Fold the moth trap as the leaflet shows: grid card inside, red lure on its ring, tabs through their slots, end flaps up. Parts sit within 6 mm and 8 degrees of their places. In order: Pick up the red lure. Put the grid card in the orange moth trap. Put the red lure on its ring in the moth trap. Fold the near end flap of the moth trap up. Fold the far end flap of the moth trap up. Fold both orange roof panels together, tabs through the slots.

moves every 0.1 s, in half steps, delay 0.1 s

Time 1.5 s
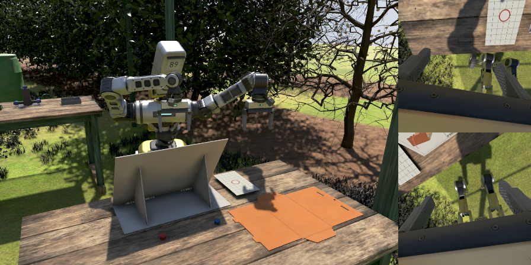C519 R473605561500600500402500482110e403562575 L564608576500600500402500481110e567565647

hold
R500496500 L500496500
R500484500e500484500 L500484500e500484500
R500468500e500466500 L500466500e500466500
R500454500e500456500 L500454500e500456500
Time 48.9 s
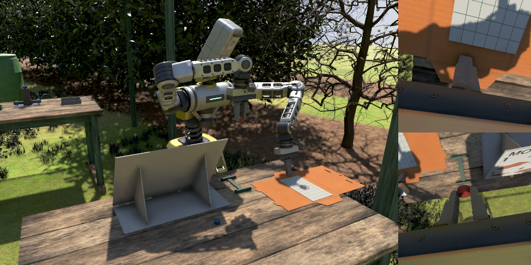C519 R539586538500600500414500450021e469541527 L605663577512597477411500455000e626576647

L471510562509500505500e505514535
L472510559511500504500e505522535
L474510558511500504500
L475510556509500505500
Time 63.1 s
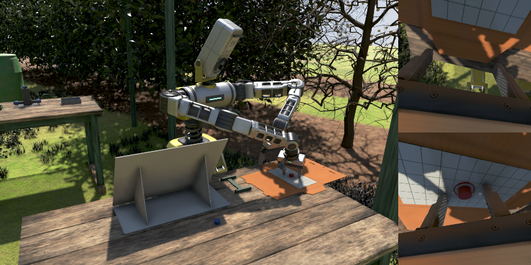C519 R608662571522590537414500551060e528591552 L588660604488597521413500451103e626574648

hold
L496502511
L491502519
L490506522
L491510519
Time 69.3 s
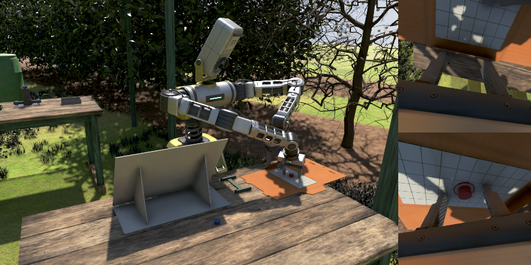C519 R608662571522590537414500551060e528590551 L592657597496600506413500450060e626572651

R500458500 L493464510
R500470500 L497476503
hold
R500500500
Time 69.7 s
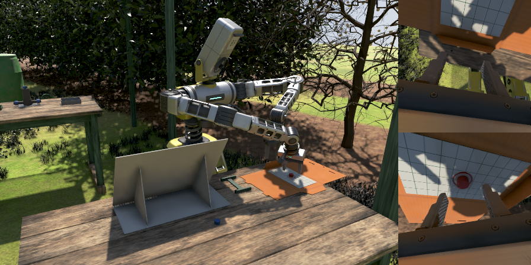C519 R608656571522591536414500551060e527585549 L590651600496600506413500450060e626570655

hold
hold
hold
Le499492498
L498500501
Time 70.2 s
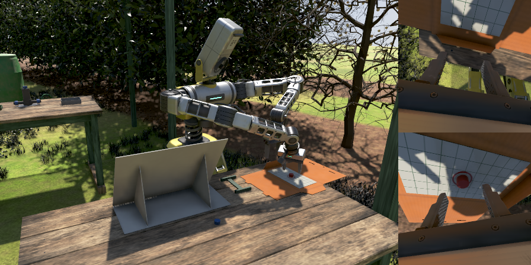C519 R608656571522591536414500551060e527585549 L590651600496600506413500450060e626570654

hold
hold
hold
L532494516501518497540
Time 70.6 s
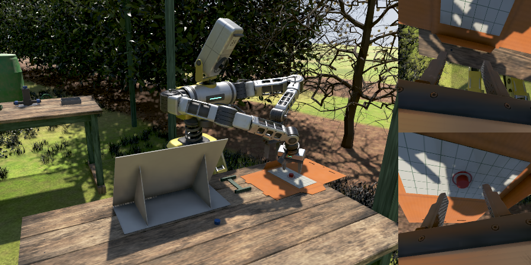C519 R608656571522591536414500551060e527586549 L590651600496600506413500450060e626569654

R500500500498496501500 L563488532503538497540
R500498500489478496500 L583486532502558495540
R499496498479460492500 L591486524504572494511
R498494496473452490500 L595484511505580491500e499514545
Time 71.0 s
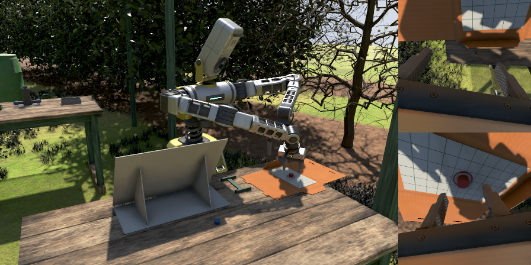C519 R608656571520592534409505541060e527585550 L604648606502600508402503481110e626569664

R498496496471450489500 L597484495505580491500e499510527
R498496496473450488500 L594484479506580493500e499496503
R498496496473450490500 L588486462503582492500
R499498498472450491500 L578490444503582492500
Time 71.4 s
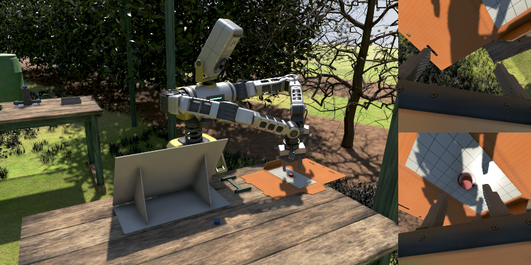C519 R607655570518596521402518502060e529582551 L624645605512599507409508540110e626570670

R500498500471450489500 L569494431505582491500
R500502500473450488500 L554496418505582491500
R499504498473450490500 L540500411503580492500e498496433
R499504498473450490500 L528506403503580492500e493496428
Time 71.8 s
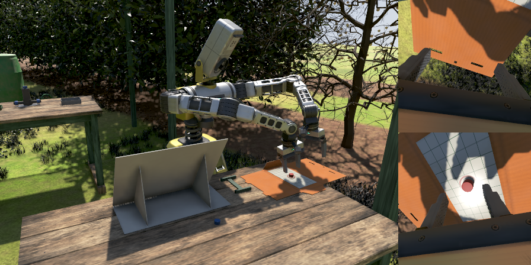C519 R607655570521598507411522460060e529578552 L639643589520598501449510586110e626569660

R500506500473452490500e496494495 L516510402503582492500e491502427
R501506497473452490500 L503514402503582492500
R504504498473450490500 L494518401503580492500
R504504498473450490500e493502490 L483522402503580492500
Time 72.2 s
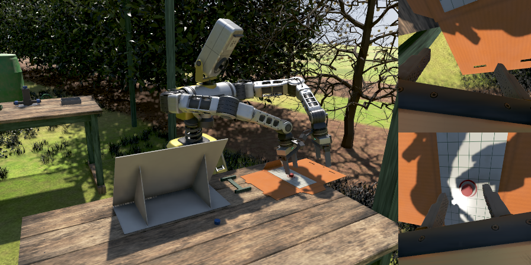C519 R607656570528596497434516426060e528576551 L643646568522597491508508599110e625570644

R502506499473450490500 L473524404503582492500
R502506499473452490500 L464526409501582493500
R504506498475458489500e493504490 L458530414501580493500
R502504499486474493500 L455532426504572494500
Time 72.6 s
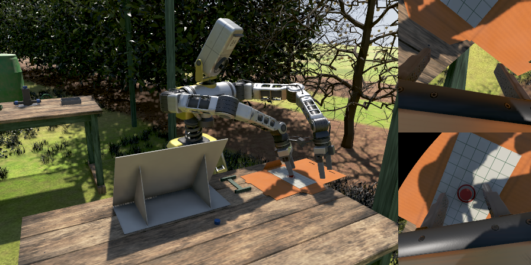C519 R608657570538592490467503406060e527576550 L638651548518596480564504577110e621576629

R500502500 L454530440502558495500e471526447
L460526457500534496500e474516459
L467522471
L482514484
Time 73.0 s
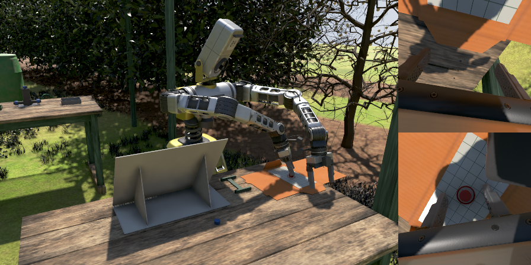C519 R608657570541591489475500403060e526577548 L629657536514596476587500550110e615582618

hold
hold
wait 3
L500498500
hold
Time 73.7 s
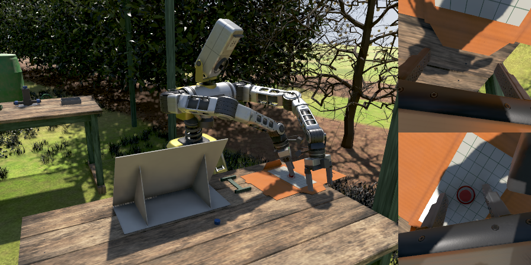C519 R608657570541591489474500403060e527577548 L627658535514596476586500550110e613583616

hold
hold
R503514501 L500514504
R503526501e503528501 L502526508
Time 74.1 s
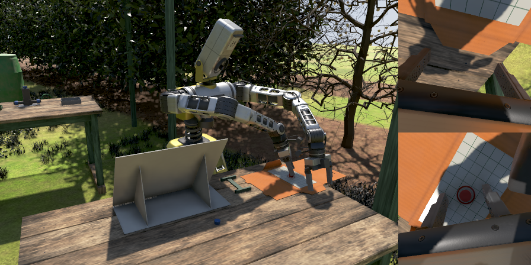C519 R608657570541591489474500403060e527577548 L627658535514596476586500550110e613583616

R503528501e500534500 L501528506e499508503
R502524499e500528500 L499522503e498510501
R502522499e502522504 L497516499e497512495
R502524499 L500514500
